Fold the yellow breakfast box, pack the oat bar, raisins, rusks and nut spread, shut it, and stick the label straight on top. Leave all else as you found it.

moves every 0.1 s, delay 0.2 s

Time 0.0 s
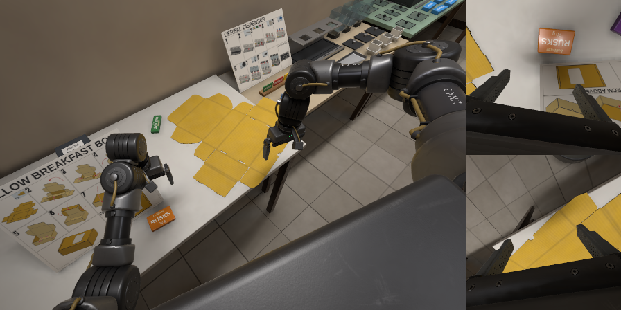C554 R543660367500600500409500459110e594565349 L436662331500600500409500459110e438631257

hold
L500499500
L501497503501502502500
L503493508504505504500
L505488513506508507500
L508482518509511509500
L513477523511515511500
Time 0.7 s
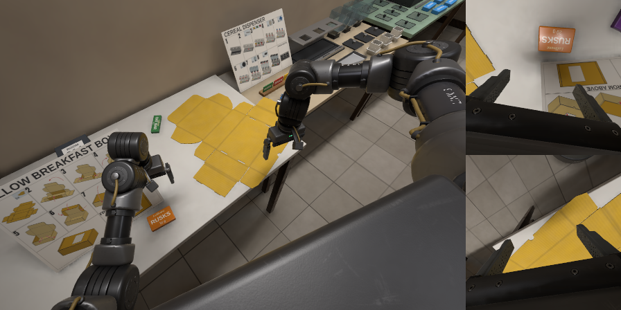C554 R543660367500600500409500459110e594565349 L437661333497600502407498462110e438631258

L518474525513518514500e495493511
L524470526514521516500
L531469525516525517500
L538469522517528518500e488489513
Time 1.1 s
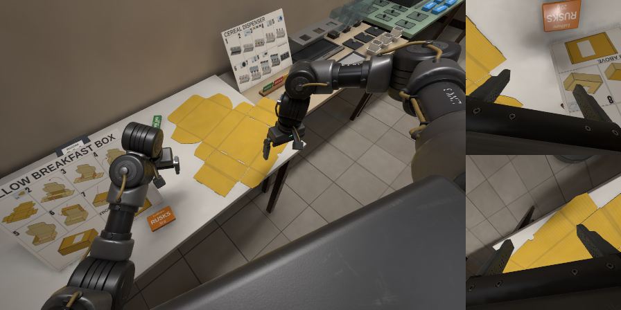C554 R543660367500600500409500459110e594566349 L441652341484597518403487480110e435629261

L546471516517532519500e489489514
L552476508516534519500e488488514
L556484499514537520500e486486514
L556494488511539520500e485485514
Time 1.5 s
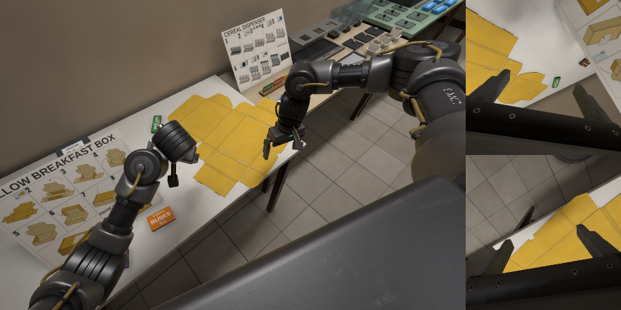C554 R543660367500600500409500459110e594566349 L456640350473584548408463511110e431624267

L553506477508541521500e484484514
L547515468506542523500e484482515
L539519464504543526500e487478519
L532517465503543530500e491473523
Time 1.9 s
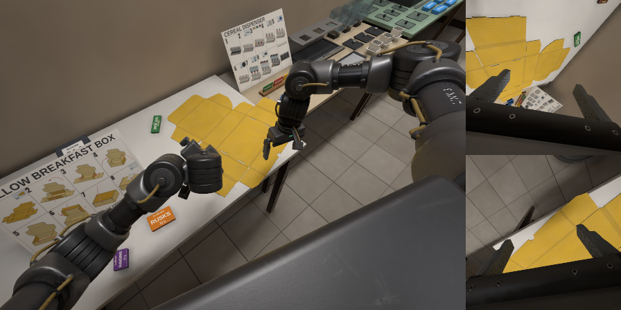C554 R543660367500600500409500459110e594566349 L478637347483567573438435545110e424618273

L528513467503544533500e496466527
L525514463501544531500e500461529
L523521450494542522500e503459528
L517529434483534511500e504462525
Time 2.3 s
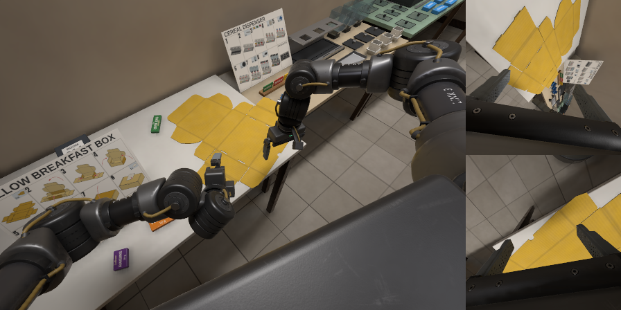C554 R543660367500600500409500459110e594565349 L492643333504560580502420560110e420606283

L505532425475525505500e505465520
L491530423471516504500e505469516
L479526426471510506500e505472514
L469521432472506509500e505474511
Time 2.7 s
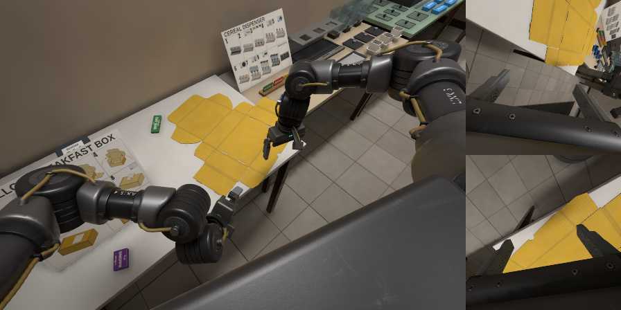C554 R543660367500600500409500459110e594565349 L499653309527575561547435560110e421591292

L463515441475503511500e505476509
L460510449479501512500e504479508
L461506458483500512500e504483506
L466502468486499511500e504485505
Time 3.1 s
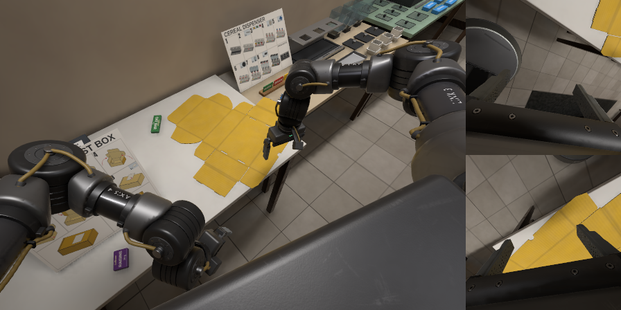C554 R543660367500600500409500459110e594565349 L487662282522594527559465573110e423581297

L474500477490499509500
L483499485493499506500
L492500492
L498500497
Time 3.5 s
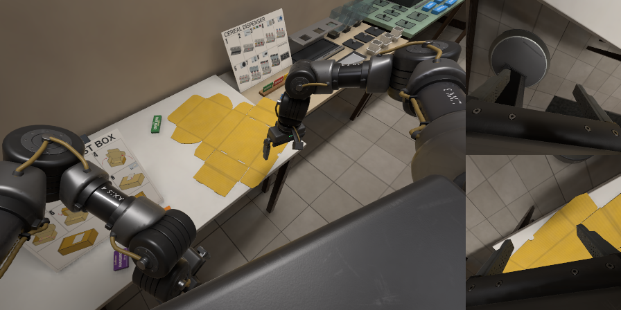C554 R543660367500600500409500459110e594565349 L473664269507599509562489578110e424575299

hold
hold
hold
hold
L501499499
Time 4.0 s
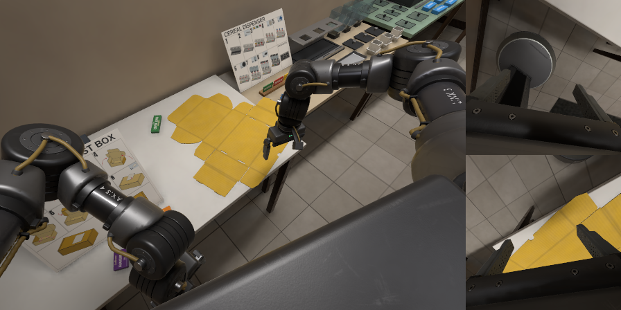C554 R543660367500600500409500459110e594565349 L471664266505600506561493579110e424575299

hold
hold
hold
R500497500 L500498500
R500491500e500491500 L500491500e502489501
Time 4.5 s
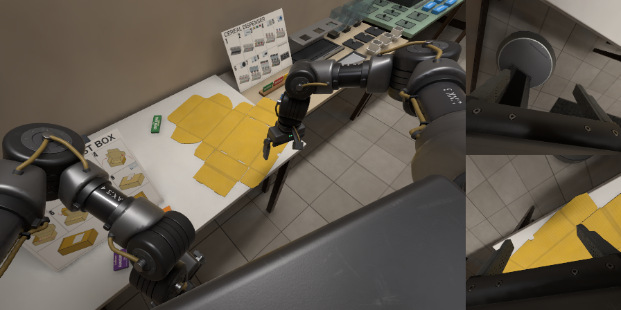C554 R543660367500600500409500459110e594565349 L471664266505600506561493579110e424575299

R500482500e500483500 L500483500e502481501
R500477499e500478500 L500477500e502476501
R500477499e500479500 L500478499e501479500
R500482499e499481500 L500482500e500483499
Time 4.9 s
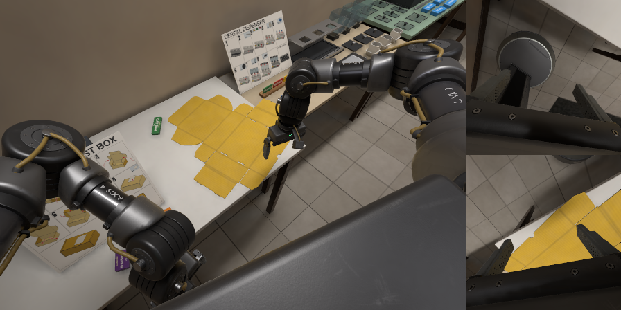C554 R543659367500600500409500459110e594566349 L471663266505600506561493579110e425575300

Re499489500 Le499492498
hold
hold
hold
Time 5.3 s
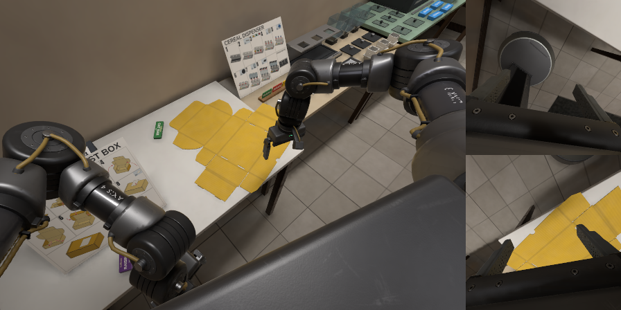C554 R543659367500600500409500459110e594565349 L472664266505600506561493579110e425574300

R500499500
hold
B500500498
B499500491
B498500481
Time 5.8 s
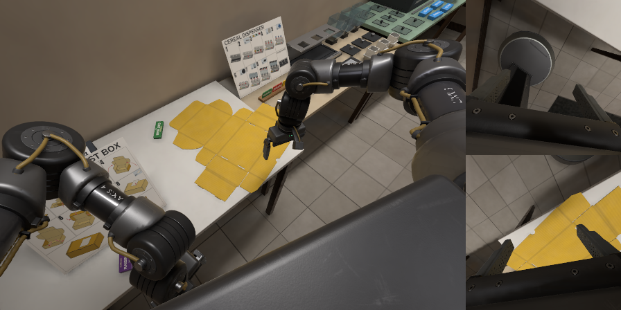C554 R543659367500600500409500459110e594565349 L471664266505600506561493579110e424574300

B497500471
L501499499500500501500 B497500462
R502500499 B496500453
L501500500 B495500446
